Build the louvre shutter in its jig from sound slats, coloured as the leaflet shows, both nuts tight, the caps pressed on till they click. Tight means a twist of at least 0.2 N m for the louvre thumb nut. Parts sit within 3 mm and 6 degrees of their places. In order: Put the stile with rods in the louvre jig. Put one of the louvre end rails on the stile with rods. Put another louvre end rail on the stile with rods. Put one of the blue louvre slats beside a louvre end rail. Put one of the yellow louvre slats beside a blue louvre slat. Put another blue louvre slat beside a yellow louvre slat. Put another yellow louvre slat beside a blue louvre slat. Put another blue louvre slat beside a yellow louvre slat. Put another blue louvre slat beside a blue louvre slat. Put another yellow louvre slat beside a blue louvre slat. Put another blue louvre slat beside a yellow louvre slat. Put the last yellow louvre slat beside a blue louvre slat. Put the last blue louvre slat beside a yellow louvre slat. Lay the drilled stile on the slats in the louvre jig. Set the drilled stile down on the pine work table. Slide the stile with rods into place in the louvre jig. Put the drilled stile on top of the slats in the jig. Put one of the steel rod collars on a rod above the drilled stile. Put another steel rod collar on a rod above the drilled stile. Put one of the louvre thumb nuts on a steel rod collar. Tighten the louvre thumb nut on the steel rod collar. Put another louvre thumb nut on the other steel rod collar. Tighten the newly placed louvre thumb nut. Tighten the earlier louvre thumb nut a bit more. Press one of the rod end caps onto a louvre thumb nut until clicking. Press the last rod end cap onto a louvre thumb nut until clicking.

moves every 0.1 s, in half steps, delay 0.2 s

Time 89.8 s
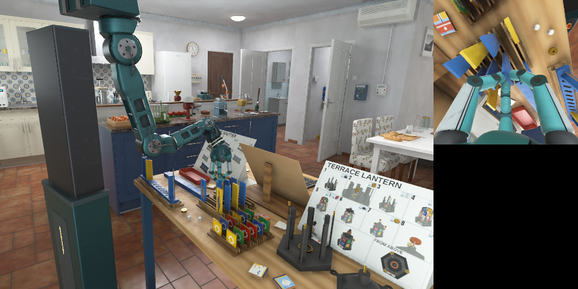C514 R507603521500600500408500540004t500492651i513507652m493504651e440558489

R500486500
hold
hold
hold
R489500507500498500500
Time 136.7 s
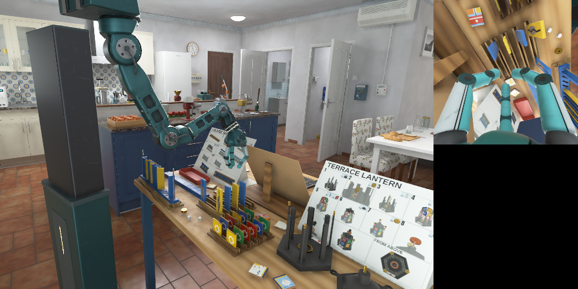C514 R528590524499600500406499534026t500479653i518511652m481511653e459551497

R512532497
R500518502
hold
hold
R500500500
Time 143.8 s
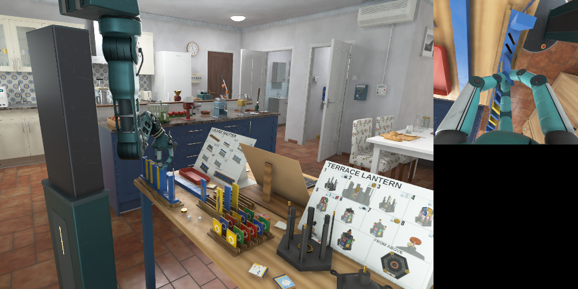C514 R437603551501600497407500463003t500493652i513508653m494504652e423561482

hold
hold
R500500498t500504498i493496497m505497497
R500500496t500501500i499500500m501500500
R499500494t500499500i501500500m499500500
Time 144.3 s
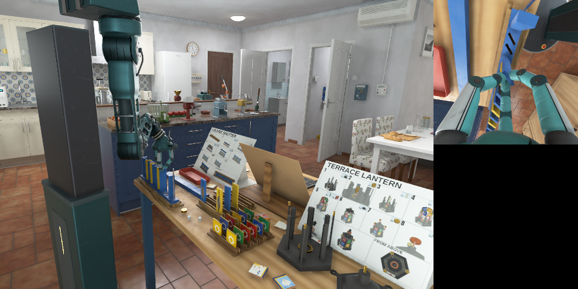C514 R437604551501600497407500463004t500493652i513508653m493504652e423561482

R499496494t500498500i501501500m499501500
R500488496500498500500t500498499i501501499m498501499
R502474498502496500500t500497499i502501499m498501499
R504450498502494500500t500493500i504502499m494504500
R511432495504494502500t500495501i502501500m496503501
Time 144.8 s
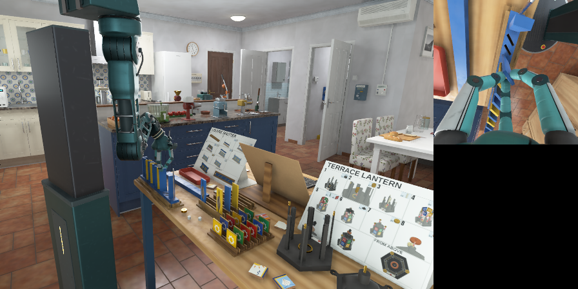C514 R437602550501600498408500462009t500490652i516509653m491505652e424561481

R540436487504502502500t500492501i505503500m492505501
R570456472502514500500t500494500i503502500
R589478464500522500500t500495500i501501500
R597494461500526500500i498499500
R599500462498528498500
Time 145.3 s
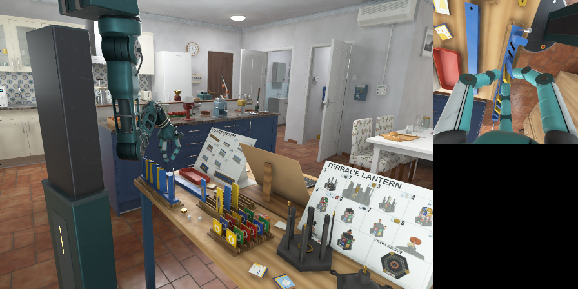C514 R450589545499600500405500468026t500480652i521512653m483510652e424561481

R597502461498528498500
R599502464500528498500
R599502462500528498500
R599502462498526498500
R599502462498526498500
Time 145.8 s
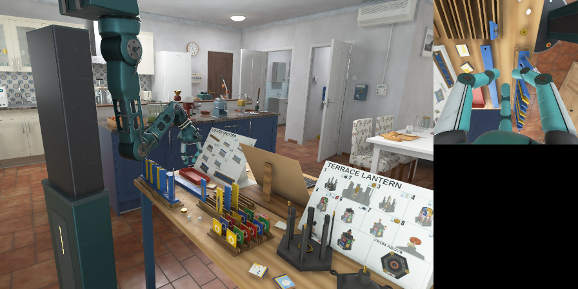C514 R476589535499600501400499492026t500479652i519511653m482510653e428560483

R599504462498528498500
R599502462500528498500
R599502462500528498500
R599502464498528498500
R599502464498528498500
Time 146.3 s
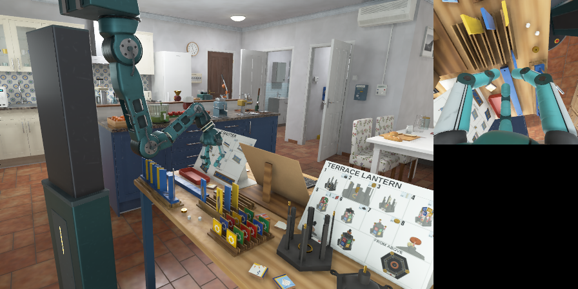C514 R502589525499600501401499517026t500479652i519511653m482510653e438559489

R597504463498526498500
R582522468500522498500
R561538475500518498500
R534540486
R513532495498504498500
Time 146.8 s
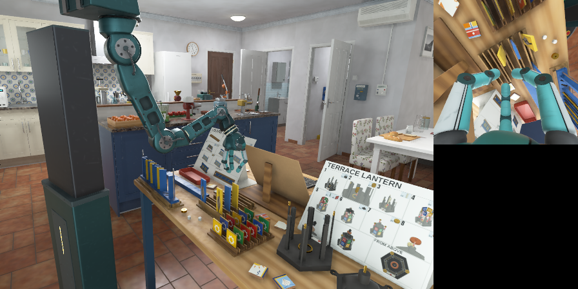C514 R524594516499600500407499538026t500479652i518511653m482510653e452554492

R500518500
hold
hold
hold
R500510502
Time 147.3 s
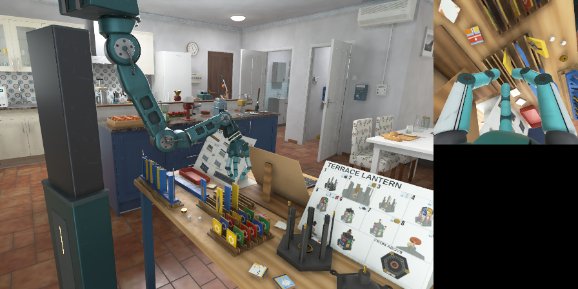C514 R526598515500600499408500539026t500479652i518511653m482510653e452554492

R500520502
R498534500
R498542500
R498538500
R500526500
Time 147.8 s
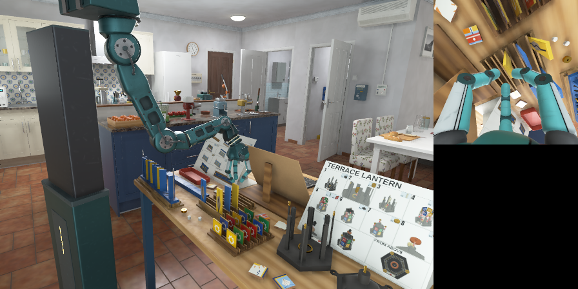C514 R525605516500600499408500539026t500479652i518511653m482510653e452555492

R500512500
R500504500
hold
Rt500503500i497498500m503498500
Rt500505500i495497500m505497500
Rt500505500
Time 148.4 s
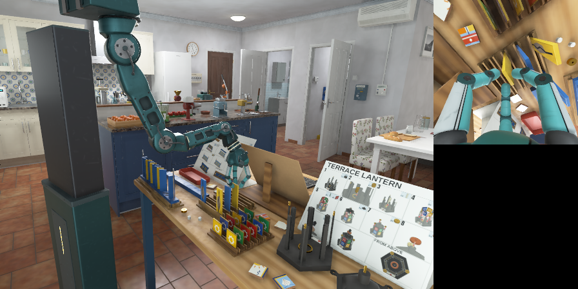C514 R525608516500600500408500539025t500479652i518510653m482510653e451555492

Rt500505500i495497500m505497500
Rt500505500i495497500m505497500
Rt500505500i495497500m505497500
Rt500501500i499500499m505497499
Rt500499500m506496499
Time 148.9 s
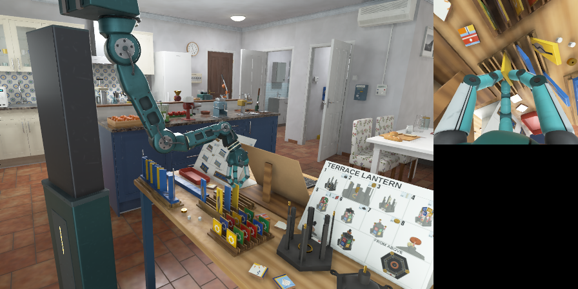C514 R525608516500600500408500539010t500487653i512507654m489506653e451555492

Rt500502499i496498498m503498498
Rt500506497i491495496m506497496
Rt500509496i486492494m509495494
Rt500509496i485491492m511494493
R500498500
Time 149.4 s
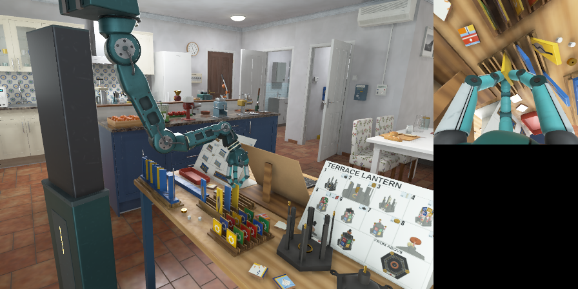C514 R525608516500600499408500539006t500490651i513507653m492505652e451555492

R500490500
R500480500
R500464500
R500452500
R500456500
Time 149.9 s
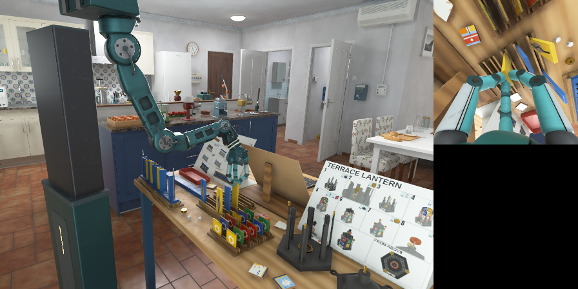C514 R525604516500600500408501539004t500491651i513507653m493504652e451555492

R500472500
R500488500
hold
hold
R487498507500498502500
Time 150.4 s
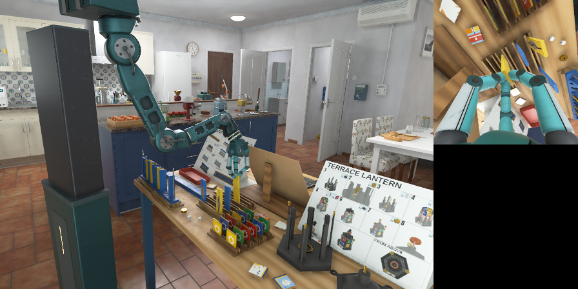C514 R526597516500600500408501539004t500492651i513507653m493504651e452554492

R474498515500492502500
R449498526498484500500
R427496536498478500500
R412494544498472502500
R405494549496468502500
R403494551496468502500
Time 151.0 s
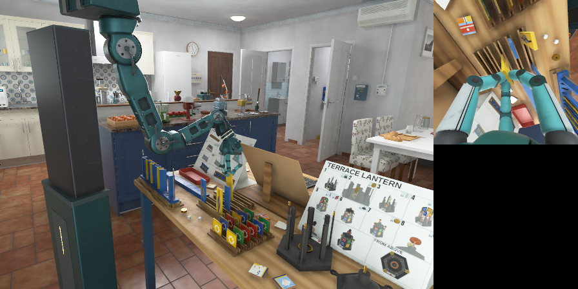C514 R513597522500600498404501527004t500492651i513507653m493504651e443557491

R401494551498468504500
R401494551498468504500
R403494549498470504500
R403494549496470503500
R401494551496468502500
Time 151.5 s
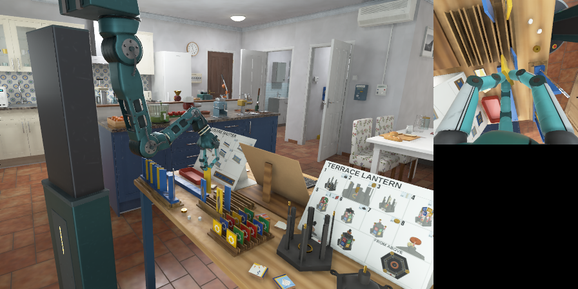C514 R488595535500600495400500498004t500492651i513507653m493504651e432560488

R401494553498468502500
R402496549498470504500
R399502534498474504500
R397506518498482504500
R404514497500490502500
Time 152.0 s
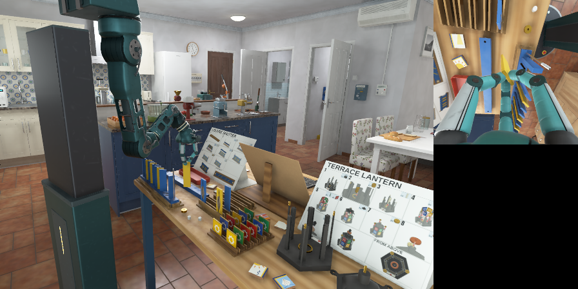C514 R462593547501600491404499471004t500492651i513507653m493504651e427560488

R418522482
R448528482
R479526491
R496518500
hold
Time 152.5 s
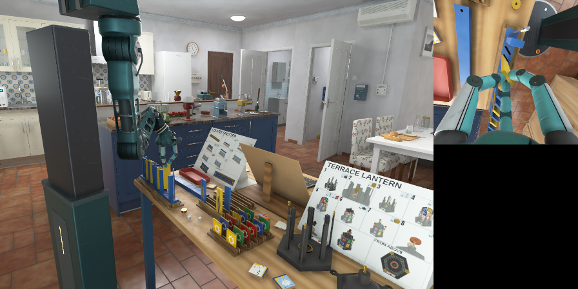C514 R442598545502600491407498464004t500492651i513507653m493504651e424561481

R500500502500500502500
hold
R500500500
hold
R500506500
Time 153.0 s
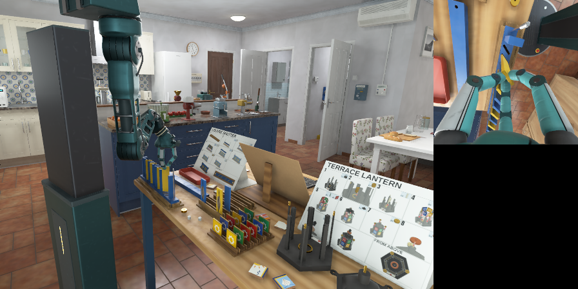C514 R442600546501600491407497464004t500492651i513507653m493504651e424561481

R500512500
R498516500
R498516498
R500514498
R500512500
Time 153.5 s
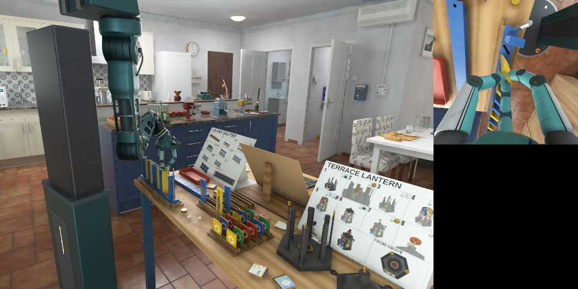C514 R441602546500600491407497464004t500492651i513507653m493504651e424561481

hold
R500502500
hold
hold
R500500498t500504497i487492493m508495495
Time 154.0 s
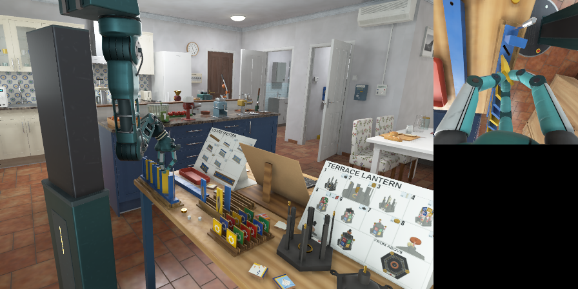C514 R441605546500600491407497464004t500492651i513507653m493504651e424561480

R500500496t500499499i493496496m502499498
R499498494t500494501i499500498m495503500
R499496494t500492502i502501499m492504501
R500488496502500500500t500492502m492505502
R500474498504500500500m494504501
R502450498508500501500t500499500m498501501
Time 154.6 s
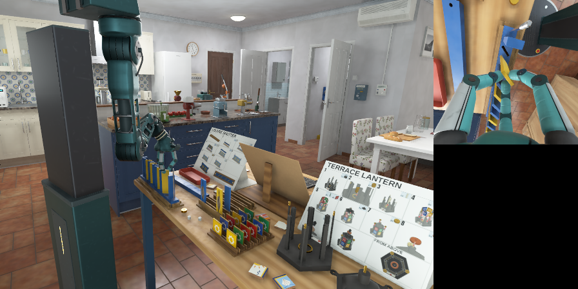C514 R441603544500600491407497464015t500484652i514508653m487508652e424561479

R511432495512502499500t500498500i503502500m498501500
R538438482510510499500t500497500i504502500m497502500
R568456468506518501500
R587478460504524500500t500498500m498501500
R594492457500528500500
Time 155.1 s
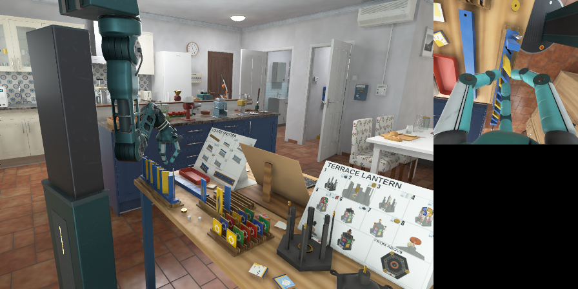C514 R449590541500600499404500471024t500480653i518510652m482510652e424561477

R594500455498528498500
R596502457498528498500
R596504457500528498500
R596502457500530498500
R598502455498530498500
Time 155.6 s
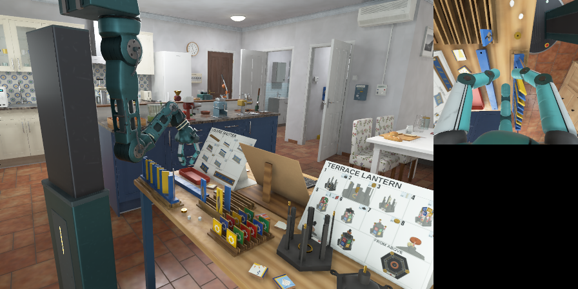C514 R473589530499600500400499495026t500479653i518511653m482511652e425561479

R598502455498528498500
R596504457498528498500
R596502457500528498500
R598502457500528498500
R596506457498528498500
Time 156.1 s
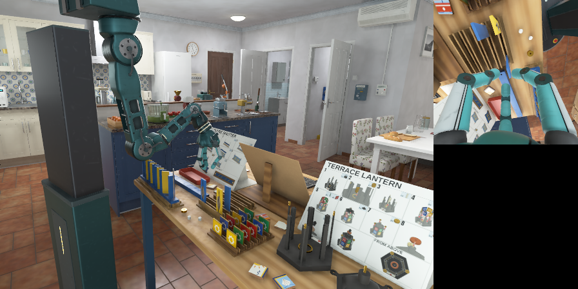C514 R498589518499600500402499521026t500479653i518511653m482511652e434560485

R581522465498524498500
R560538473498518500500
R532540486498510500500
R513532495500504498500
R502518500
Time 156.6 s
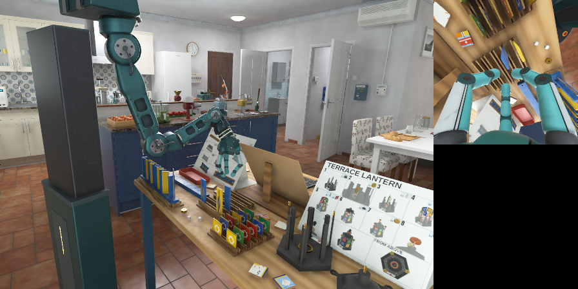C514 R517596510499600500408499539026t500479653i518511653m482511652e445557488

hold
hold
hold
R500510500
R498520500
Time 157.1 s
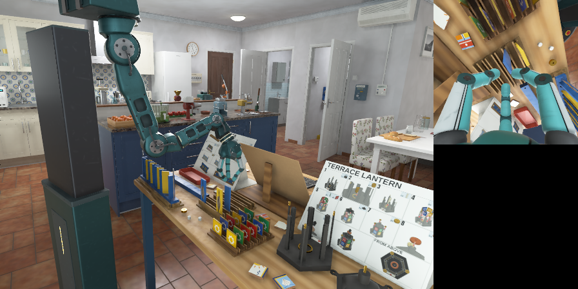C514 R517598510500600500408500539026t500479653i518511653m482511652e444558487

R498534498
R498542498
R498538498
R500526498
R500514500
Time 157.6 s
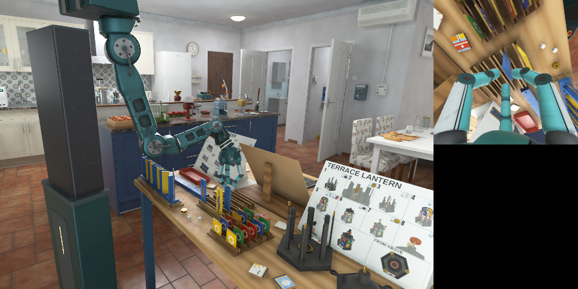C514 R517606509500600500408500539026t500479653i518511653m482511652e442558486

R500504500
hold
Rt500503500i497498500m502499500
Rt500505500i495497500m504497500
Rt500505500
Rt500505500i495497500m505497500
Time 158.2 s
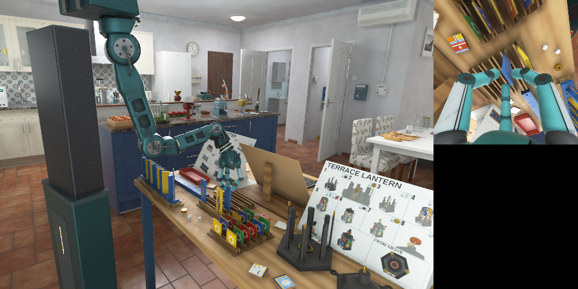C514 R517608509500600500408500539023t500480653i517510653m482510653e442558486

Rt500505500i495497500m505497500
Rt500505500i495497500m505497500
Rt500501500i499500500m505497500
Ri500500499m506497500
Rt500499499m506496499
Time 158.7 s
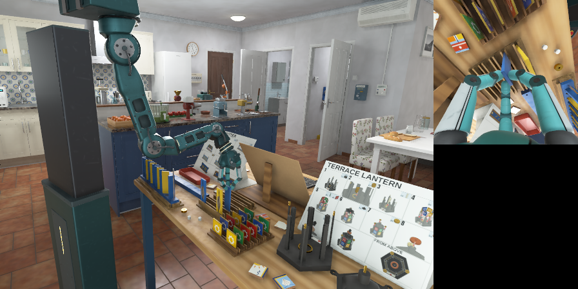C514 R517608509500600500408500539011t500487653i512507654m488507653e442558486

Rt500501499i497498498m503498498
Rt500505498i492495496m506497496
Rt500508497i488493494m509495494
R500498500t500509496i486492493m512493493
R500490500
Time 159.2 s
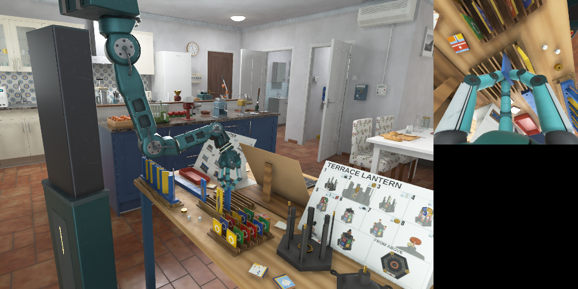C514 R517608509500600500408500539007t500489652i513507653m492505653e442558486

R500480500
R500464500
R502452500
R502458500
R500472500
